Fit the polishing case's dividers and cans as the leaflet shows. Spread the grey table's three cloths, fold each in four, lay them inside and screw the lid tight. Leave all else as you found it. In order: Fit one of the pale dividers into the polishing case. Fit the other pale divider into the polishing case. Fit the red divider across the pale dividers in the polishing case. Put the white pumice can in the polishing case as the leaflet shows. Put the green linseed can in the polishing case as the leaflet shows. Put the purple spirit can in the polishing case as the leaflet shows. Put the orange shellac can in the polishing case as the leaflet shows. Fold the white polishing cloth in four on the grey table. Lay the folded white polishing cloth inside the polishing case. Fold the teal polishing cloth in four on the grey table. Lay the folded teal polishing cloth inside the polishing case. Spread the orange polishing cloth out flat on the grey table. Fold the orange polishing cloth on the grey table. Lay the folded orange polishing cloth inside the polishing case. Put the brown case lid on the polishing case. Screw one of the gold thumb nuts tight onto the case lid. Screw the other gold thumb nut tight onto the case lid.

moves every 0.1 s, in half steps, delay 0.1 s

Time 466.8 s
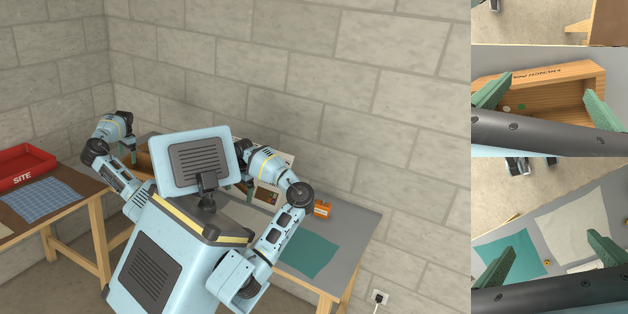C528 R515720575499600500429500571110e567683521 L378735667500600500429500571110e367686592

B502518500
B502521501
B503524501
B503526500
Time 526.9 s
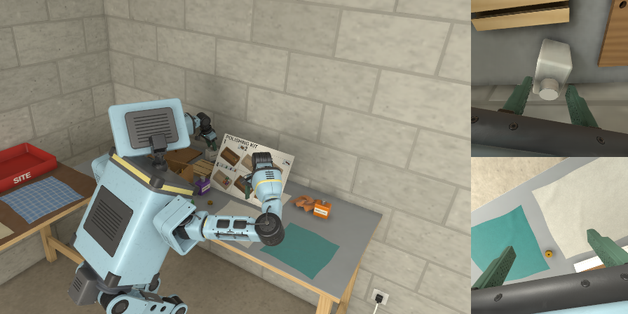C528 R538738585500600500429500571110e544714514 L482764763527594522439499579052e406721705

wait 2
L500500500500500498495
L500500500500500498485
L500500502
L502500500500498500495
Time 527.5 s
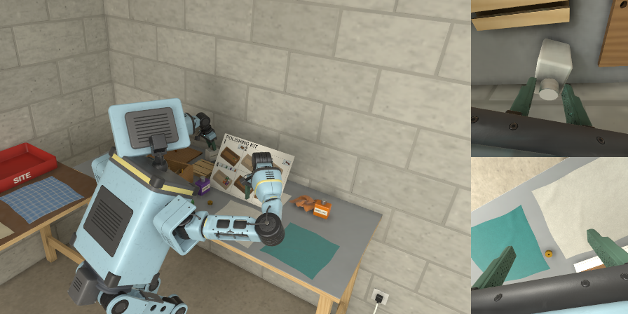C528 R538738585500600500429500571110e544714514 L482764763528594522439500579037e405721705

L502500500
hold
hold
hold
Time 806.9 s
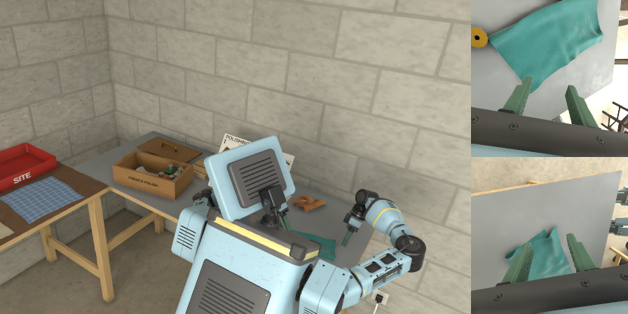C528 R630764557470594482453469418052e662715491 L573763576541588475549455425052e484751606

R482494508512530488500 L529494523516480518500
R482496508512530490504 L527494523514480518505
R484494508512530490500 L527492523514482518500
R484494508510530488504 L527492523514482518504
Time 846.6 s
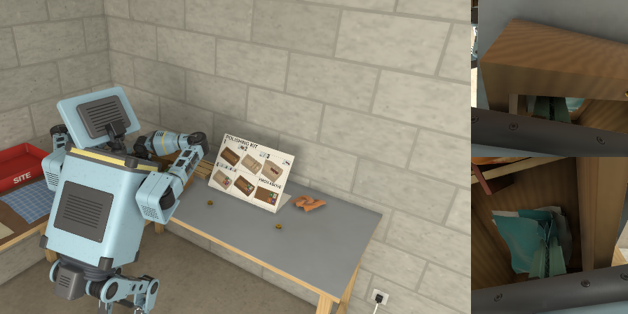C528 R388771686488597521463515408002e469703654 L374771691529596506537483591003e283725703

R502480504494500502500 L500480504494500502500
R502472504492500502500 L502472504492500504500
R504468504492500504500 L502466506492500504500
R504466504492500504500 L502466504492500504500
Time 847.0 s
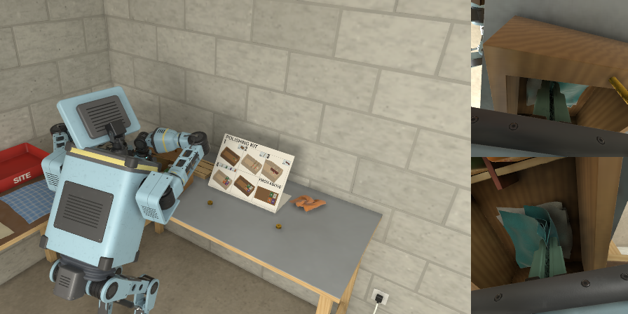C528 R389765686486598516463510408002e470703654 L374766692527596502537488592003e284722703

R502466502492500504500 L500466500492500504500
R500466498492500502500 L498464500492500502500
R498466496492500502500 L498464496492500502500
R496466492494500502500e496484494 L496466492494500502500e504476500
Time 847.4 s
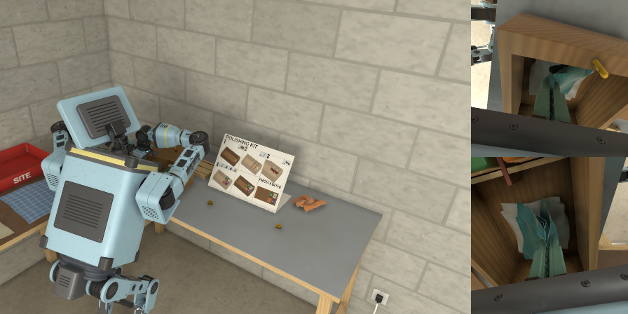C528 R389758686484598510463503407002e470701653 L374758691525597496537495593003e285719703

R496468490494500502500e496482494 L496466490494500502500
R496470488494500502500 L494468488494500502500
R494480488 L494480488496500502500
R494490486498500500500 L494492486498500502500
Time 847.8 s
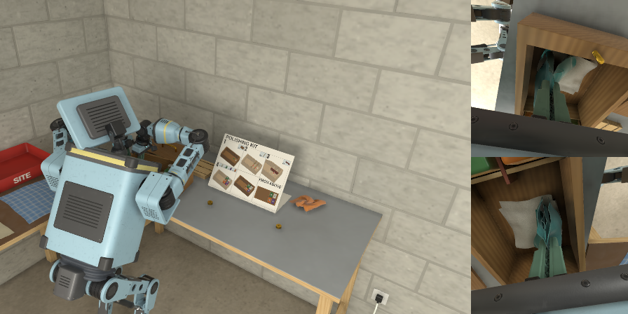C528 R388751684482598506462499407002e470698652 L373752689523597492537499593003e286715703

R494502482 L492500484
R492510482 L492508482
R494514486 L494512486
R498514492 L496512492
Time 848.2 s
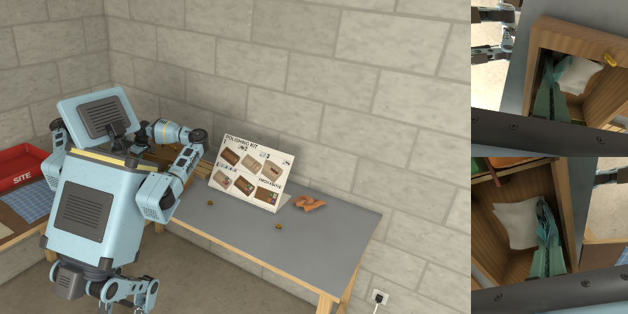C528 R386753680482598506462499407002e470698652 L372753685523597492538499593003e285716702

R502514504 L502514504
R506516514 L506516514
R507516520 L507518520
R509516522 L507516522
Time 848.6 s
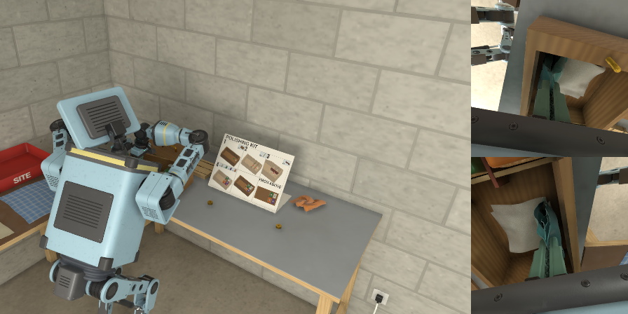C528 R387756682482598506462498407002e470701653 L373757688523597492538499593003e285718703

R509516522 L507516522
R509516522 L507516522
R509518522498500500500 L507516522498500500500
R509518522e500510504 L507516522
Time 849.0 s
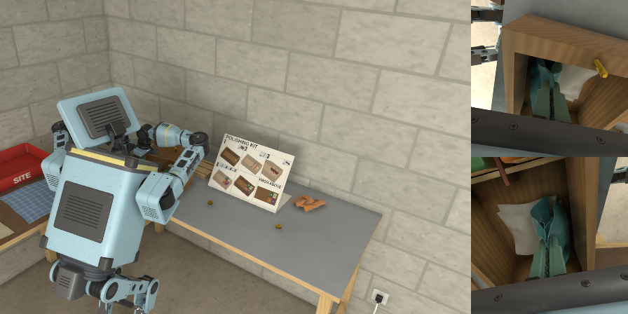C528 R389760687482598505462498407002e470704654 L375760692523597491538500593003e286720704

R509518522498500500500e502508502 L507518522498500502500
R509516522498500502500 L507516522
R509516520 L509516522498500500500
R509516520498500500500 L509516522
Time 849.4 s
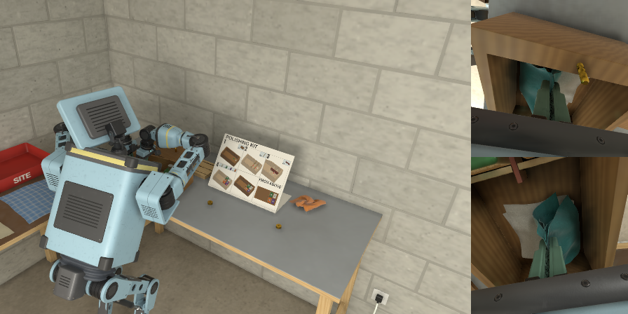C528 R391763692481598504462496407002e471707655 L377764697522597489538502593003e288722705

R509518520 L507516520498500502500
R507516520498500500500 L505516520
R508516518 L506516518
R508516518498500500500 L506514516498500500500
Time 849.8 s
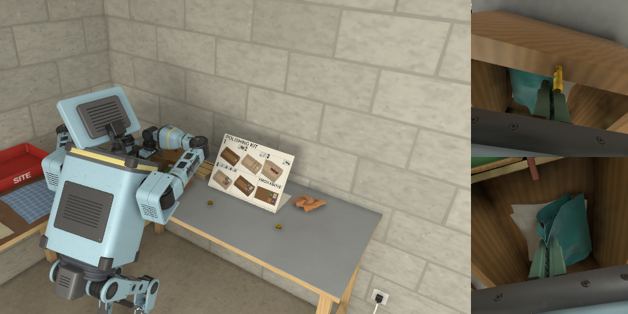C528 R393767697481598502462495407002e470710656 L378768702521597488538503593003e290724706

R508514516 L506514516
R508514516498500502500 L506514516498500500500
R508514516 L506514516498498502500
R508514516498500500500 L506514516e506498502
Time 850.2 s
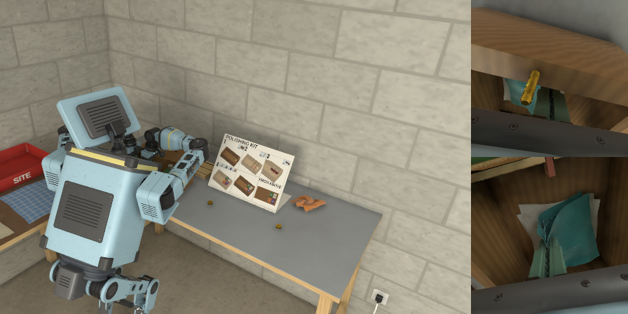C528 R394770700480598501463493408002e470713657 L380771705521597487537505593003e292726706

R508514516 L506512516498500500500
R506512514498500500500 L504512516
R506510512 L504512514
R506508508 L504506510500500502500
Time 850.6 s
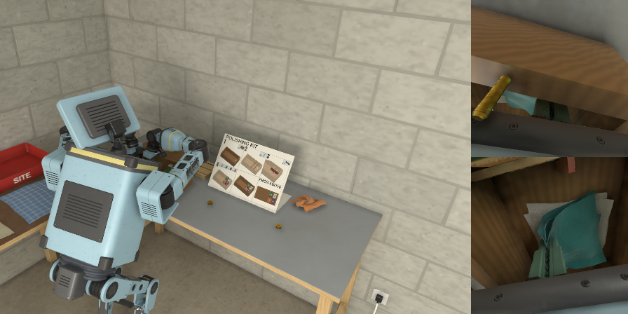C528 R395773704479598500463492408002e469715658 L381774709521597486537506593003e293727707

R504506504 L502502506
hold
R500500500 L498500500
hold
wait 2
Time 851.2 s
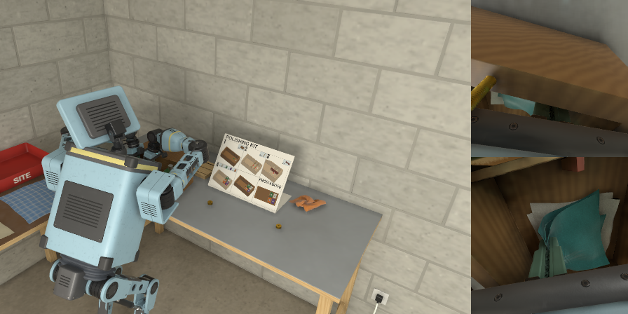C528 R396774704479598500463492408002e469716658 L381774709520597486537506593003e294727707

hold
R502500500498500500510 L498500500500500500510
R502500500498500500506 L498500500500500500506
L500500500
R498500498500500500494
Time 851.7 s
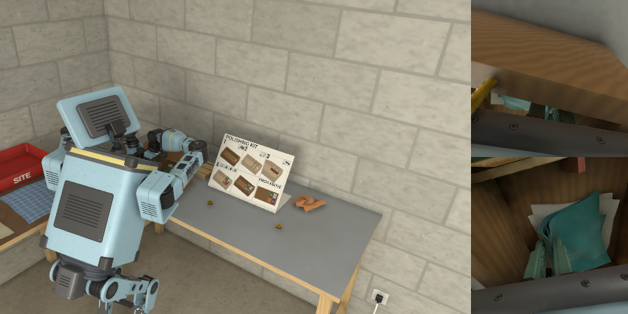C528 R396774704479598499463491408007e469716658 L381774709520597486537506593008e294727707

R498500500500500500504 L500500500500500500504
hold
L500500500
hold
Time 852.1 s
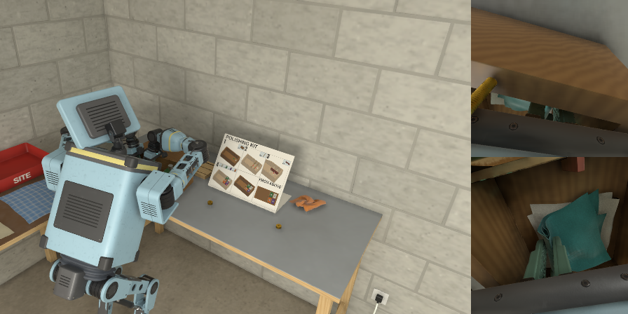C528 R396774704480598499463491408011e469716658 L381774709520597486537506593012e294727707

R500498500502500500504 L502498500500500500504
R500496500 L502496500
R502494502 L500494502
R502490504 L500490504502500498500
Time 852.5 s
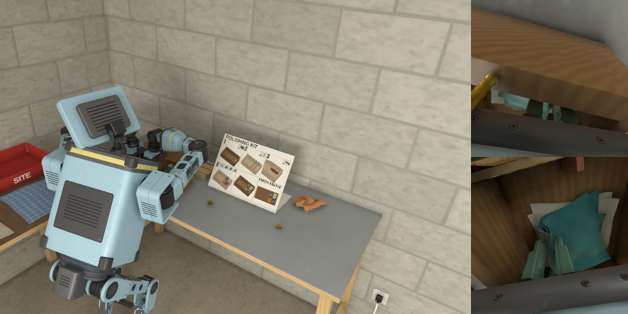C528 R396773705479598500463492408015e469716658 L381774709520597485537506593016e294727707

R502484506502500498500 L502484506
R502480506504500498500 L502480506502500498500
R502480506e500484496 L502480506
R502478506502500500500e498480496 L504478506504500500500
